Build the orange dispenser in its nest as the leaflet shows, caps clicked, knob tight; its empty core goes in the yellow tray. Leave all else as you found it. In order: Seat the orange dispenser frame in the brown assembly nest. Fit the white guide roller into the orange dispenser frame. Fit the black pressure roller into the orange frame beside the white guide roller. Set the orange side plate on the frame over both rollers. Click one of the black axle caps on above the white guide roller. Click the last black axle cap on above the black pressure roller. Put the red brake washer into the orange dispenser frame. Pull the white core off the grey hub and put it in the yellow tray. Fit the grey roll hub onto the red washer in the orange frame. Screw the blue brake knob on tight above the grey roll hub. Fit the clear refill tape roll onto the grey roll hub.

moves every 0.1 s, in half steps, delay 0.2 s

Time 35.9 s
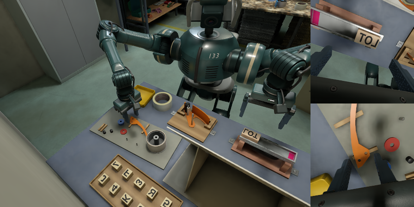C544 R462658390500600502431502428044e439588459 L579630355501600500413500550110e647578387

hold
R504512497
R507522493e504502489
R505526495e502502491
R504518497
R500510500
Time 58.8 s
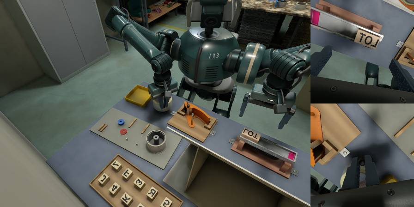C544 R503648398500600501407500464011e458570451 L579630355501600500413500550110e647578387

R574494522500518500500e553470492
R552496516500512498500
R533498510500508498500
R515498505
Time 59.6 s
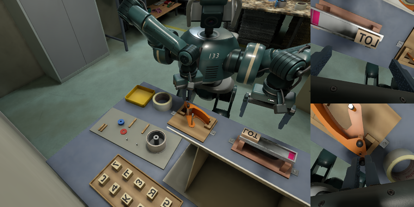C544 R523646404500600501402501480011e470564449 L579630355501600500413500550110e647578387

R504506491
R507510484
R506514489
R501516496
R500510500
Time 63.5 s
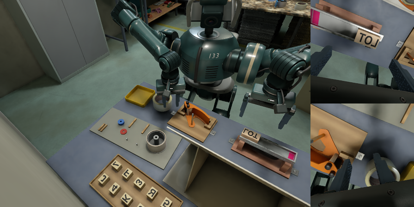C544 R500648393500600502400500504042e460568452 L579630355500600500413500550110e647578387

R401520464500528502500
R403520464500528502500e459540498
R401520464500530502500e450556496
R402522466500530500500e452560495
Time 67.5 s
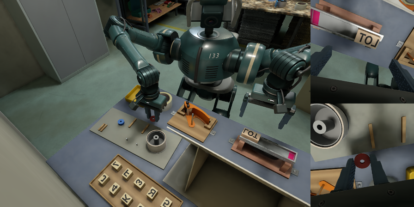C544 R491650382500600501414500550029e455578445 L579630355501600500413500550110e647578387

R598482513
R596482514
R588486511e553480481
R575490510e548484484
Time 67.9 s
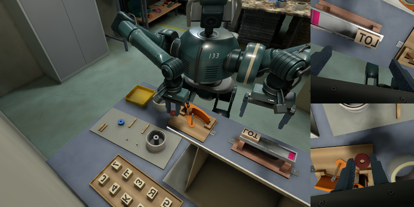C544 R510646384500600501414499550029e462574441 L579630355501600500413500550110e647578387

R555496508e534490487
R533498504
R515500501
hold
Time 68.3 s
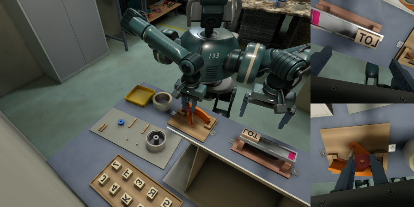C544 R525644386500600501414499550029e473571437 L579629355501600500413500550110e647578387

R500500500
hold
R500500498
R506500487
R510502478
R510508480
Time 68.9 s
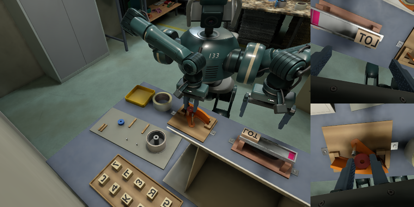C544 R525644386500600501414500550029e473571437 L579630355501600500413500550110e647578387

R506514487
R503516493
R502516498
R500510500
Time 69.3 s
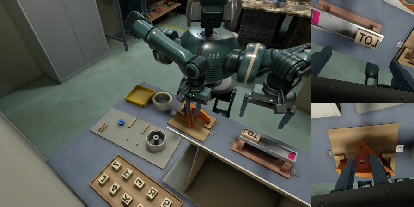C544 R527646382500600501413499550029e476573434 L579630355501600500413500550110e647578387

hold
hold
R500516500
R500536500
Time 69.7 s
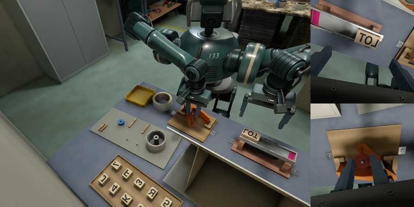C544 R527648382500600501414500550029e476573433 L579630355501600500413500550110e647578387

R500548500
R500550500
R500548500
R500542500
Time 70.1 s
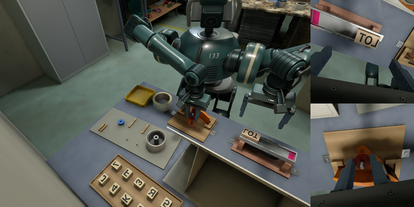C544 R527656382500600501414499550029e476576430 L579630355501600500413500550110e647578387

R500532500
R500522500
hold
R500504500
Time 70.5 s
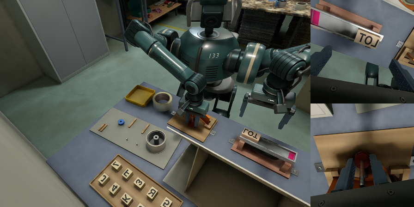C544 R527664382500600501414500550029e476579428 L579630355501600500413500550110e647578387

hold
hold
R500502500502498500510
R500502500502498500508
R500502500500500500500
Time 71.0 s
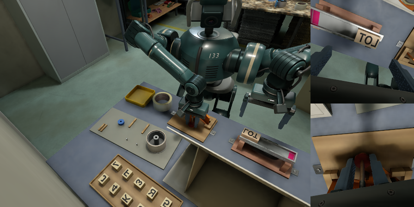C544 R527664382500600501413500550029e476579428 L579630355501600500413500550110e647578387

hold
hold
hold
hold
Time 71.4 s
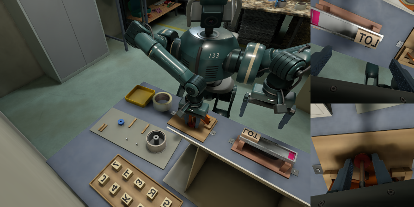C544 R527664382500600502413499550037e476579428 L579630355501600500413500550110e647578387

L502500500
L506498499500498502500
L508496500
L512494500501496504500e513504512
L516494499499496504500e517506515
L518494500499496506500e522510516
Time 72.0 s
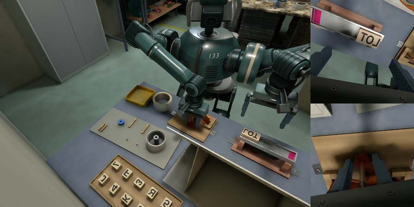C544 R527664382500600502413499550037e476579428 L581629355499600500413499549110e648579387

L521494502502496508500e523512516
L523492502502494508500e526516517
L525492501502494510500e528520519
L525494503502494510500e530524519
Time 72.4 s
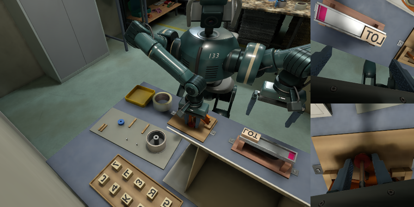C544 R527664382500600502413499550037e476579428 L585628355494600501411494546110e653580391

L525496505502496512500e532528518
L524498508503496514500e532532518
L522498508503496516500e533536520
L518498509503498516500e529540515
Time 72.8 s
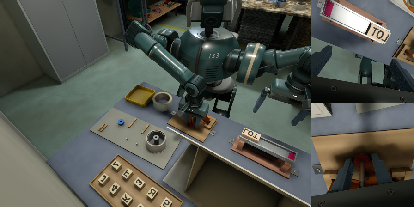C544 R527664382500600502413499550037e476579428 L590626356485599502410486542110e659586394

L514500509505502517500e526546509
L510502510505504517500e524546508
L507504513505506517500e521550504
L499504515503508518500e518554497
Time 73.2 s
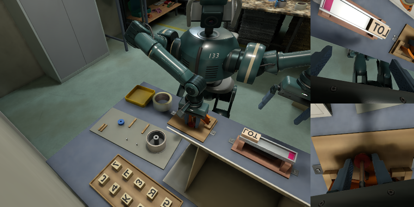C544 R527664382500600502413499550037e476579428 L594626358471596505414472541110e667597398

L493504516504510520500
L487504515504514520500e508552488
L483502516503516518500e502552481
L477500519503520516500e497550474
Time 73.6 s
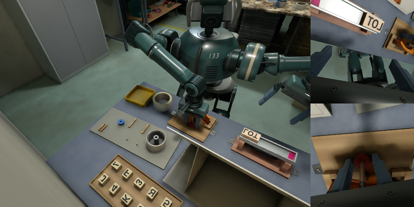C544 R527664382500600502413499550037e476579428 L593627361458590511422458547110e670609397

L471498520503522516500e489546465
L468498523501524514500e487538464
L466494523498526513500
L464490525498528509500e475528456
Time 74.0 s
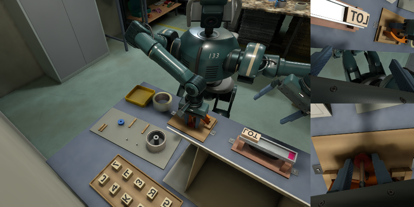C544 R527664382500600502413499550037e476579428 L587627366451585519436449557110e668619390

Re500498500 L462488526497530507500e468520453
L461488528495530505500e465510456
Re500500502 L461484530491532504500e465498456
L465484529490530500500e464490460
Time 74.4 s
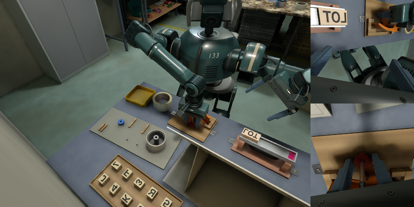C544 R527664382500600502413499550037e476579428 L579625371451583528452448571110e662623381

L469484531489530496500e462482461
L472486532489528494500e462474465
L473486530486526493500e468466472
L479488529484526493500e465460476
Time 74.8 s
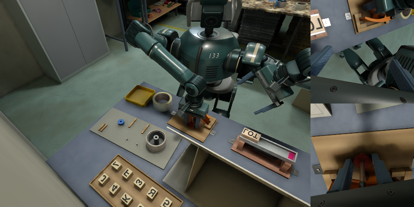C544 R527664382500600502413499550037e477579428 L573621378460586531469455584110e654619372

L481488528484524491500e467458480
L485488525486520489500e468456484
L488490523483518487500e471452489
L492492520483516487500e475452495
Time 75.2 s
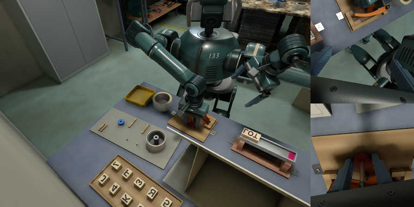C544 R527664382500600502413499550037e477579428 L568619384471592527481467593110e647610368

L494492520483514487500e477452498
L497492517485512487500e476452503
L499494515485510487500e481454506
L500494510486508489500e484458509
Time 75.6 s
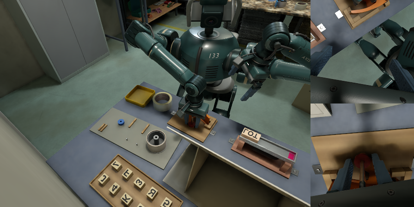C544 R527664382500600502413499550037e477579428 L567617388483597517489481598110e642600367

L500494508487508488500e486460511
L502494508487506488500e488462513
L501496506490504490500e490466512
L503496505490502492500
